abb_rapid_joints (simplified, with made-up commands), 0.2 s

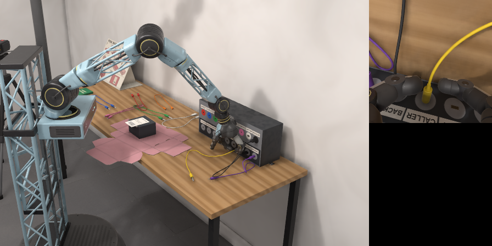R joints 11 55 20 90 -35 22 -103, 882 42 41, 31 4 -95, -65 74 -17, 21, tips 0 -23 158, 30 125 157, 0 21 160, -30 125 157. Torso joints 537. Base. Camera 612 -1929 1112, 1 91 -42, 100 -1 0
MoveAbsJ [10.9,54.6,19.5,90.0,-35.2,22.4,-103.1], v10, fine, tool0;
g_MoveTo 20.7;
Set_thumb [0.0,-23.1,157.9];
Set_index [30.3,124.7,156.6];
Set_middle [0.0,20.9,160.0];
Set_ring [-30.3,124.5,157.0];
Set_torso [536.9];
Set_base [0.0,0.0,0.0];

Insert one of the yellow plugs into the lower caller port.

MoveAbsJ [10.8,54.7,19.5,89.8,-35.2,22.5,-103.0], v10, fine, tool0;
g_MoveTo 20.6;
Set_thumb [0.0,-23.4,157.9];
Set_index [30.3,125.3,156.5];
Set_middle [0.0,21.2,160.0];
Set_ring [-30.3,124.1,157.2];
